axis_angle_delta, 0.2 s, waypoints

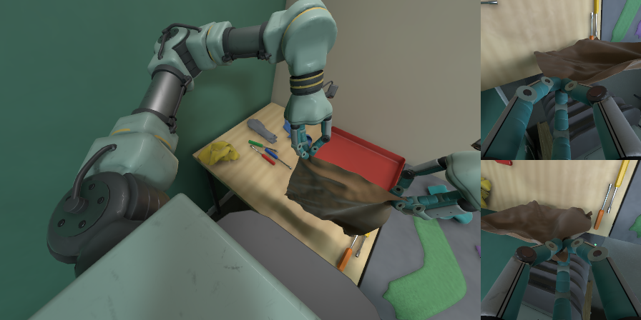R 393 -100 300, 2 34 -94, -47 -82 -31, 1, tips 0 -6 148, 6 7 148, -6 8 147. L 403 95 294, -2 -35 -94, 29 -90 33, 0, tips 0 7 148, 7 -3 148, -9 -4 149. Base. Camera 85 49 591, 49 41 -77, 64 -77 0

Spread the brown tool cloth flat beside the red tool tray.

right position: 0.0 0.0 0.0; gripper: 0.0; thumb: 0.0 1.4 -0.8; index: -1.4 -1.2 -1.0; middle: 1.2 -1.1 -0.8
left position: 0.0 0.0 0.0; gripper: 0.4; thumb: 0.0 -1.3 -0.7; index: -1.7 0.9 -1.1; middle: 2.0 1.0 -1.2
base: 0.0 0.0 0.0
